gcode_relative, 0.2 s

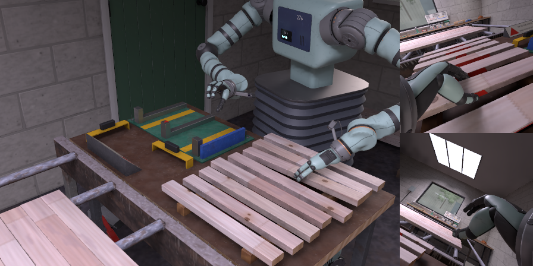R 476 124 207, 66 62 -42, 47 10 88, 47, tips 13 10 105, 18 69 105, 3 69 105. L 324 393 49, 21 -52 -83, -95 -30 -5, 36, tips 13 -15 105, 18 -63 105, 4 -64 105. Base. Camera 1069 1177 705, -41 -80 -45, -89 45 1

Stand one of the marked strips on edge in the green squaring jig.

T1 G91 G1 X0.0 Y0.0 Z0.0 A0.0 B0.0 C0.0 S47.0
T2 G91 G1 X5.8 Y-5.5 Z24.5 A-0.6 B1.1 C0.0 S21.0
